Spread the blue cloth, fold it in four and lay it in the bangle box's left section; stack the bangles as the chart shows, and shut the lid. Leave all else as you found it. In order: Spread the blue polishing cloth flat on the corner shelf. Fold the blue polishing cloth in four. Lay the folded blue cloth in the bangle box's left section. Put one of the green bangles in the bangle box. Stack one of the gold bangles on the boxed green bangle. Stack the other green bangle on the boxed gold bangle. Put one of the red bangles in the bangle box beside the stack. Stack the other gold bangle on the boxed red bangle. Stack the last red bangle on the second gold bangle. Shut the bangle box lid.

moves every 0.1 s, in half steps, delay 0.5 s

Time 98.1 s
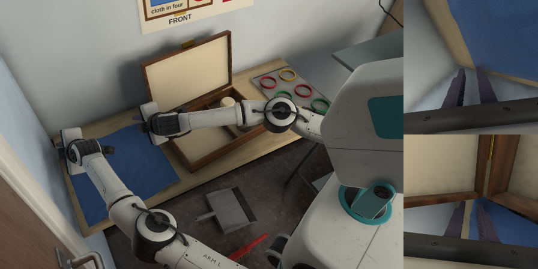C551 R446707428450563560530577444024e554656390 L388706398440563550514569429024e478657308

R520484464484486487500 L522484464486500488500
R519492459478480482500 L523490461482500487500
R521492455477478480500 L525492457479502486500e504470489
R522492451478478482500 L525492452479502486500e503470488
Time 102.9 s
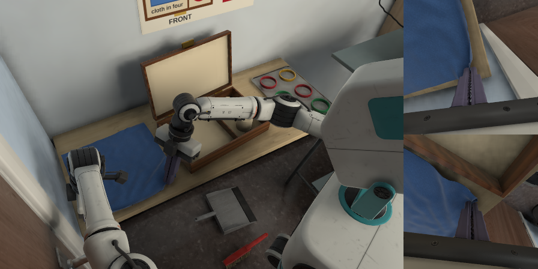C551 R477711371478594473582503443002e562666405 L422711341478597496531503405003e472638278

hold
R500500500
L500500500
hold
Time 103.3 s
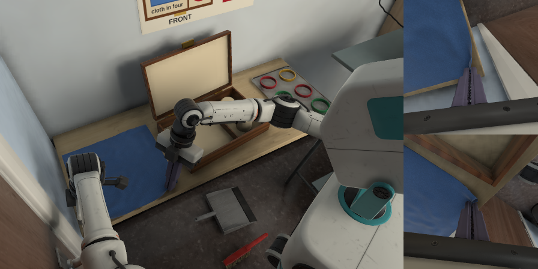C551 R478710365478594473582503443002e562667405 L423711337478597496531503405003e472637273

hold
R488482514505504503500 L493482516505498503500
R477464532511510507500 L485462535511496507500
R466446547517514509500 L478444553515498509500
R459438561523518512500 L473436565519498511500
R456442566524520514500 L469442571523496512500
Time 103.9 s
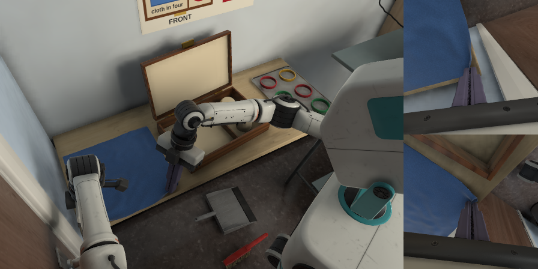C551 R479710363478594473582503443002e562667405 L423710335478597496531503405002e472637272

R455454569522520515500 L468454572523496512500e508488529
R457470571522522515500 L465470572523496512500
R458484572525522516500 L463482573524496514500
R458500575525520516500 L461500572522496515500
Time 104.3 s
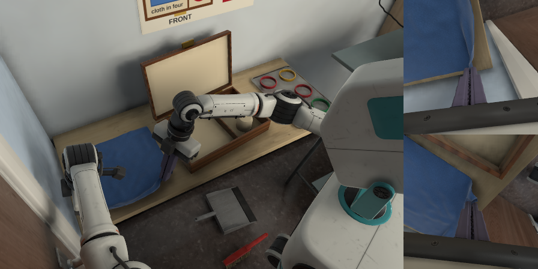C551 R473701371472595484577513438002e561661404 L419701344473596503533512406002e473635275

R459514577525522516500 L459514574523498512500
R458532579524522514500 L456532573523498512500
R458546579524520514500 L453546573523496512500
R462554577521518514500 L455554572521496514500
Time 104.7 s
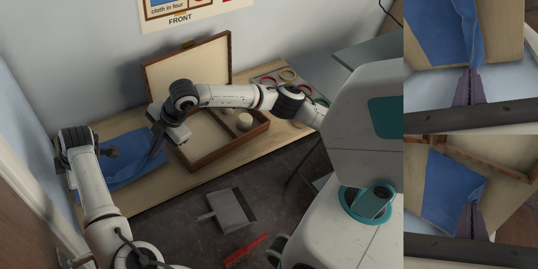C551 R465693385462593503566529431002e560652401 L413692358466593516534528410002e474633282

R467556570520516512500 L460556565518498513500
R475544556516512510500 L469546551515498509500
R483532537511508507524 L476532534511498507524
R492518519505506503500 L488516517
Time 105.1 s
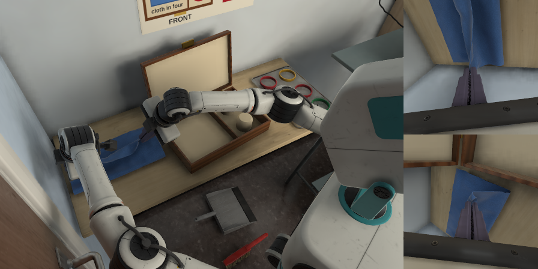C551 R455697404455584529548551429002e558653398 L403696376456584532532548418002e474639290

hold
R500500500
L500506497500500500500
hold
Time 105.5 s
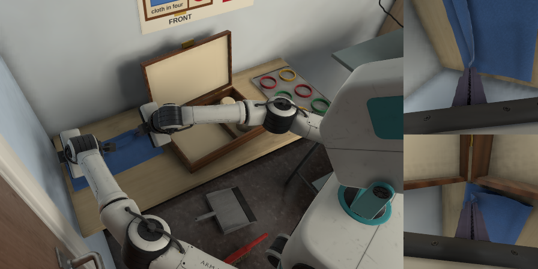C551 R449706416452576544537563432002e556659394 L396706387450577540531559425002e475650301

R500508500 L500508500
R499500508502500499500 L495500507500500500500
R499492518506502501500 L488494514501500502500
R500492528511504504500 L483494521505500506500
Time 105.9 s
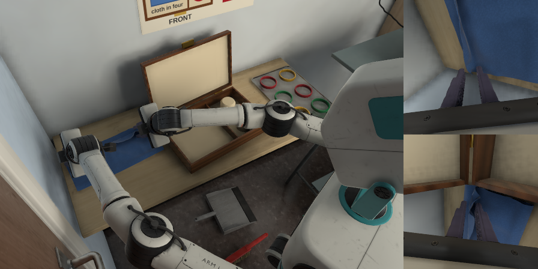C551 R448707419452574547534565432025e555660392 L394707390448575542529561427025e476652303

R502496534516504507500 L483496524510500510500
R502500537521504507500 L482498522512500511500
R502496532519506505500 L485492520509500511500
R510474510511504504500 L501472507505500506500
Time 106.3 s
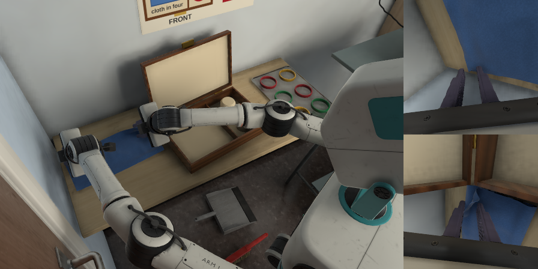C551 R448707420452574548534566433026e555660392 L394707391448574542529562427026e476653304

R519450485 L518452493501500502509
R530438461496496495500 L528450490502498499500
R538442439491490489500 L536464497504494492500
R544450427489486486500 L541478506506486482500
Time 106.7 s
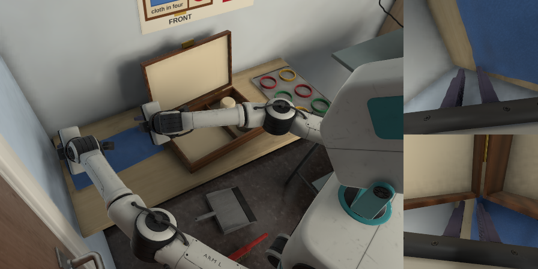C551 R448706428451564559529576441026e556661394 L390706396443567547525569432026e478655307

R549456420486484483500 L544484511507480477500
R554462426485482481500 L551488516509478473500
R558468441488482482500 L555490517509478473500
R556476458491478482500 L556490519510478474500
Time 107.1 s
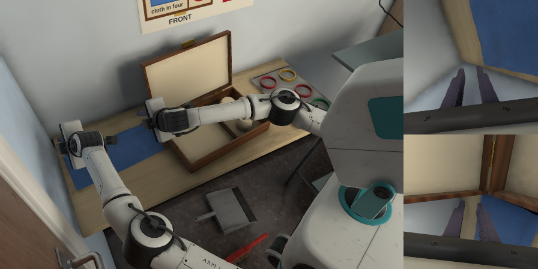C551 R453696422451564559530576443026e559656399 L394697395442566548525570433026e476649302

R550482470492472481500 L557490521510478474500e516478520
R552484479494468479500 L556490519509478473500
R556486483495468478500 L557490521509478473500
R560484488494470479500 L558492518510478474500
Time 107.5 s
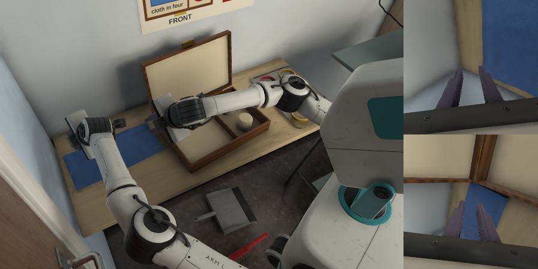C551 R464686407452575546546566441026e563648405 L404693398448573544547568443035e477644303

R564484490494470479500 L558494518510478474500
R567486495495470481500 L554496516510476477500
R570486498495468481540 L551500516509474480500
R574486502497468480540 L547502514508472481500
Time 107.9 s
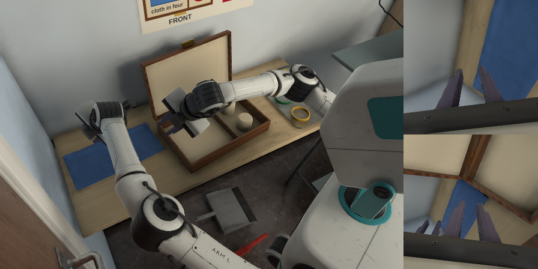C551 R476682401455583533566556450026e570645411 L417691402456580541568559458035e481640307

R577486507497470480540 L546504512508470481500
R573486511501470482540 L547506514511470481500
R567488516506468485540e546482522 L547508514511470481500
R565488520508466488540e553474522 L546506512509470483500
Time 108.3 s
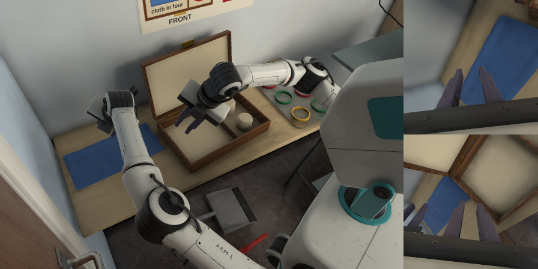C551 R488679399460589522581545463026e577643418 L428690405463584540583549473035e483638310

R567488523508466488540e557474521 L548506512509472483500
R572490527508466488533e562478520 L548506512509472483500
R575490530508468488500e565486520 L546506512509470483500
R577488533508468488500e567484516 L547506514511470481500
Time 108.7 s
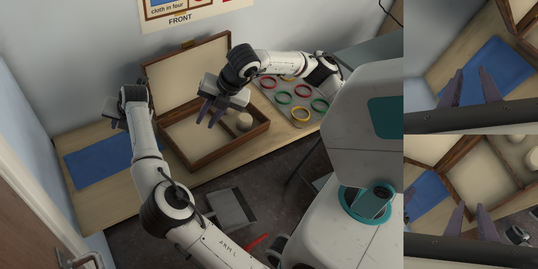C551 R506675401470594512594532487026e586643424 L439691409467586539593536499035e485635311

R577488533508466488500e568482512 L547506514511472481500
R577488533508466488500e572484509 L546508512509472483500
R579490534508468488500e569488506 L543506512507474484500
R579488534508468488500e571488502 L523504507504484489500
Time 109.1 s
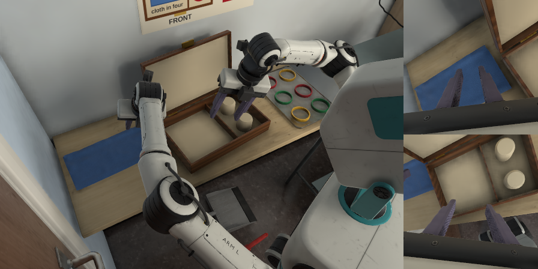C551 R521673406474596511596524514071e599637429 L450692412470588538595523523035e487634313

R577488533508468488500e568490499 L507502502
R575488532510468490500e566492496
R571490531510470490500e560498495
R556492525508476491500e543502496
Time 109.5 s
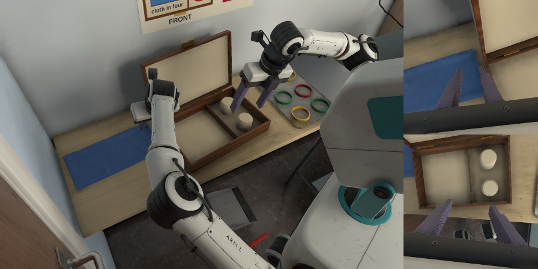C551 R538670413479597512591515540082e614634432 L460694414474589538589508544035e489632314

R537494517504484492500e527500496
R516498507e513496497
R505500503
R500500500
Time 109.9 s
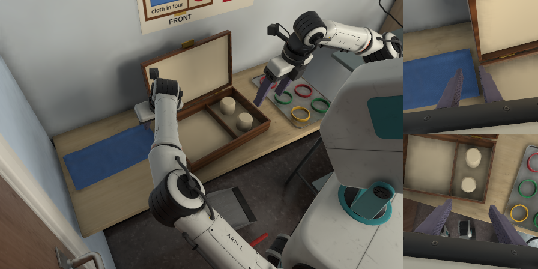C551 R555668421483598514579505561082e630632432 L462694415475589538587504548035e490632315

R500500500500500500500
L499502496
L492512481502498499500
L480524462502496499500
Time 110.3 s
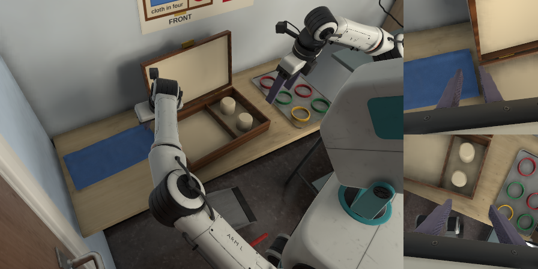C551 R562667424486598515572500569082e637632431 L462694415475589538588504548035e490632315

L471538444502494496500
L468544434502494496500
L473544440502494496500
L481538457502496496500
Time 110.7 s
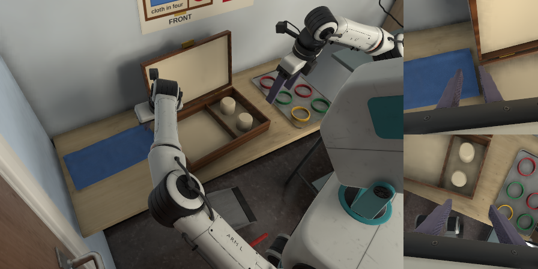C551 R562667424486598515572500569082e637632431 L462695414475589538587504548035e489632315

L488536476
L494532489500498500500
L495522494
L492508493
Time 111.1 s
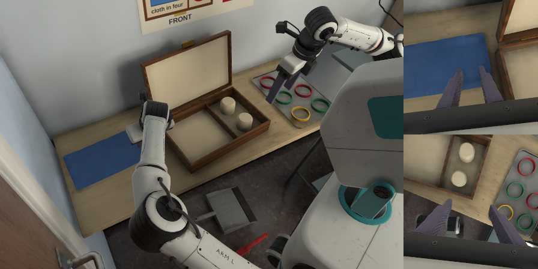C551 R562667424486598515572500569082e637632431 L455703402475589538585501552035e482632304

L491504492
L491504492
L491504492
L493502491
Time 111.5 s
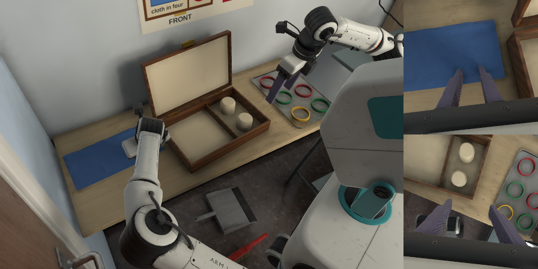C551 R562667424486598515573500569082e637632431 L453710397476589539584500554035e478634298

L496484495
L499464506
L505448529498500501500
L511446552497498502500
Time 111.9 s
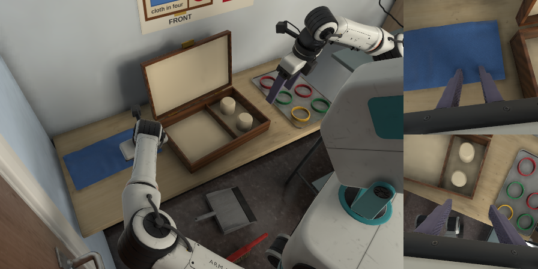C551 R562667424486598515573500569082e637632431 L451710396475589539584500554035e478635297

L517454569497498505500
L522464575497498505500
L521480568
L518492555500500503500
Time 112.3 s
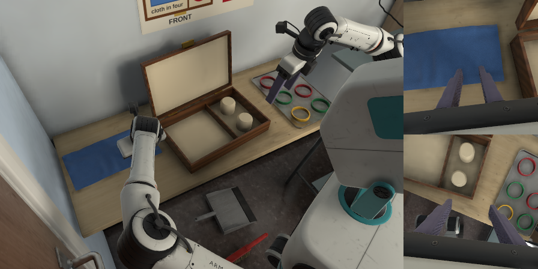C551 R562667424486598515573500569082e637632431 L451705396475589538584500554035e478633296

L508498529
L502500509
hold
L500500500
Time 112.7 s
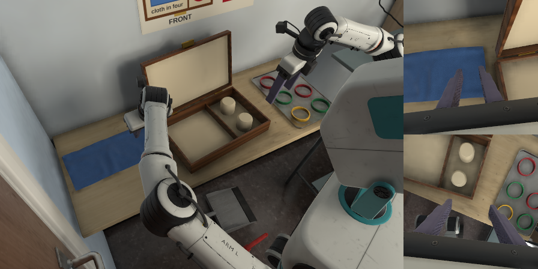C551 R562667424486598515573500569082e637632431 L455696411473589536583504555035e486633311

L500504500
L502524496500508500500
L503544495500514500500
L502554496502512499500e484514490
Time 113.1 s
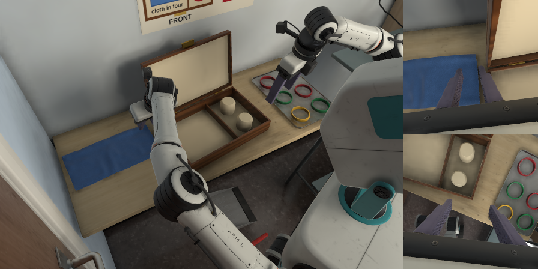C551 R562667424486598515573500569082e637632431 L457696416472589535583505555035e491635319

L502552499
L501544502
L500534500500500500491
L500520500
